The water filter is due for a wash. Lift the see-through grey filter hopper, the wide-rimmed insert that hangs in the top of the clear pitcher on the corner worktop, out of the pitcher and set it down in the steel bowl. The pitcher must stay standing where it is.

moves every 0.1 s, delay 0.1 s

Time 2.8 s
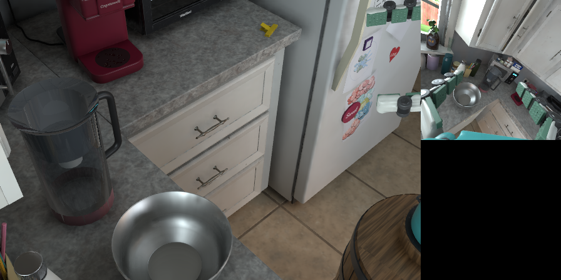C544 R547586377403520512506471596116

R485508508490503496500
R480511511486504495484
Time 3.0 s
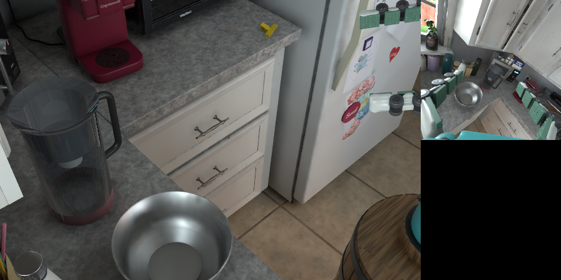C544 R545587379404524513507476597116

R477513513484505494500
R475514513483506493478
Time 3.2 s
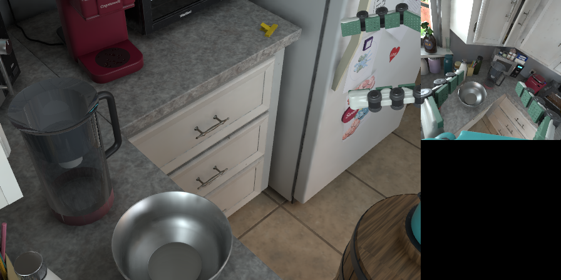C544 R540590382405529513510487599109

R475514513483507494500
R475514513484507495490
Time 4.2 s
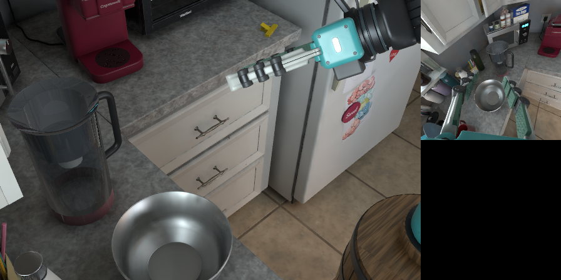C544 R511607397415551514539543581054

R473514513485511499500
R473514512485511500486
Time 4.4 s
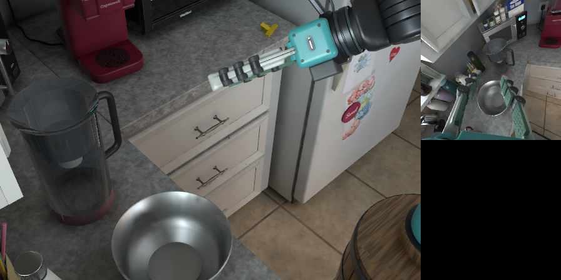C544 R505610400417553515546552572044

R473514512485511501500
R473515512485511501491
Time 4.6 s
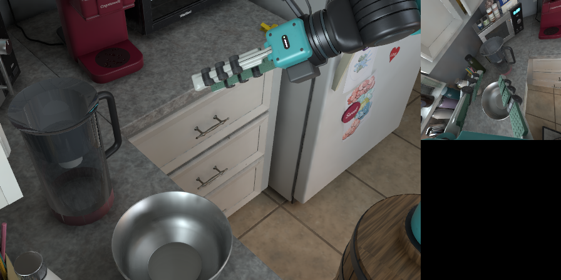C544 R499614403418555515551560562034

R473515512485511502500
R472515512485511502500
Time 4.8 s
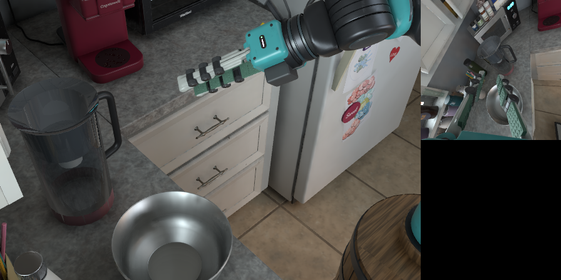C544 R493617405418556516555567550030

R472515512485511503500
R472515511486511504500
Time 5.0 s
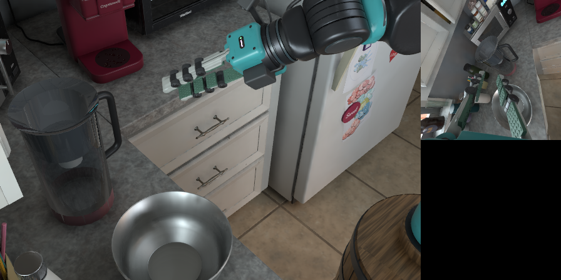C544 R487621408419556516557573537030

R473514510486511504500
R473514510486511505500
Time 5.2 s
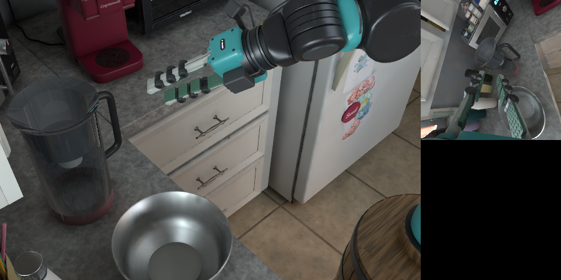C544 R480624411418555517557578524030

R473515509486511505500
R473515509486511506500
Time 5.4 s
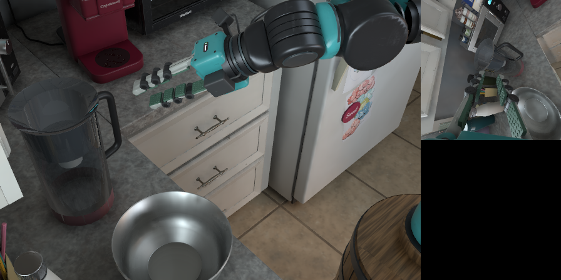C544 R474628413417553518556582511030

R476513507487509506500
R481509505490507505500
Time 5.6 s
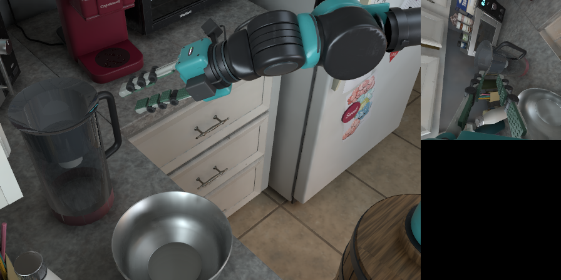C544 R468631415416552519552585498030

R489505503494504503500
hold
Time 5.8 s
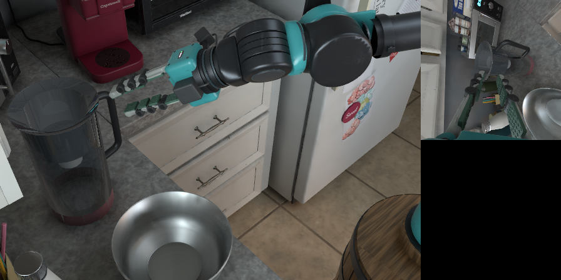C544 R464633416416550519549586490030

hold
hold
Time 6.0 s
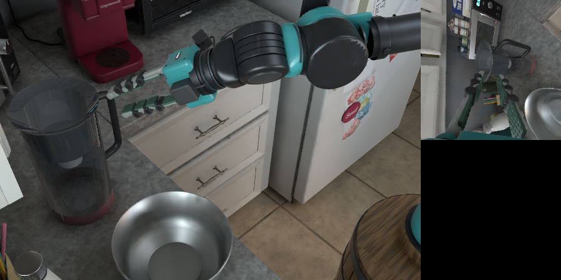C544 R464634416416550519549587489030

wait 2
R502497500
hold
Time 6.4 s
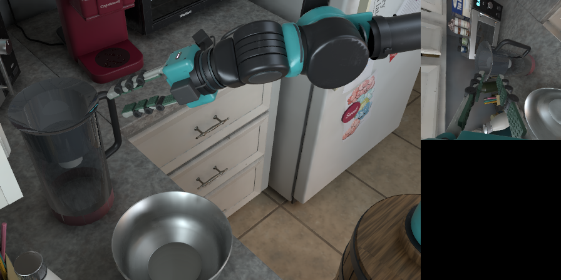C544 R464634416416550519549587489030

R502498500
hold
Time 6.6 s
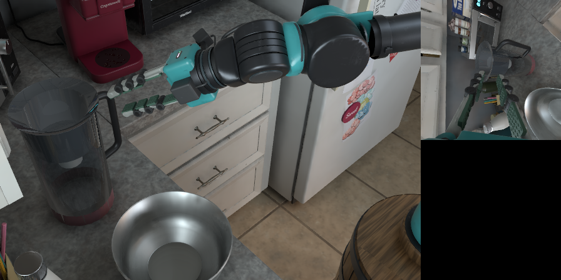C544 R464633416416550519549587489030

hold
R494503501
R486507503
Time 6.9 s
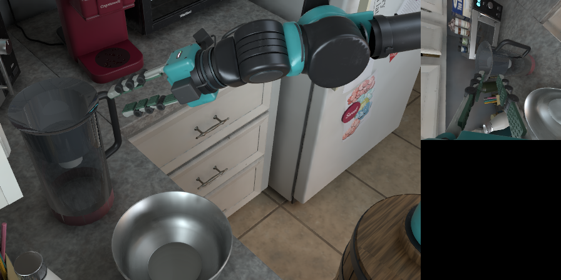C544 R464634416416550519549587489030

R479511504
R476513504500501500500
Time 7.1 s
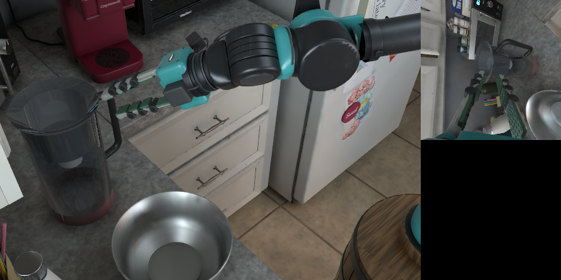C544 R460636417415550519549587489030

R479511504
R484508504
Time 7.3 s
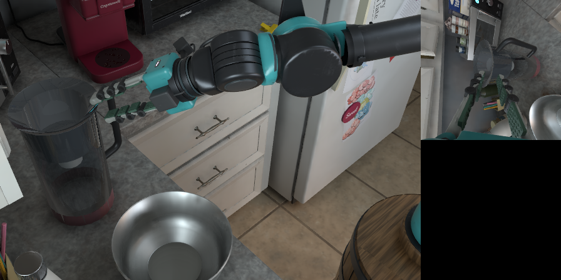C544 R454639418416550520549587489030

R490506503
R493504502
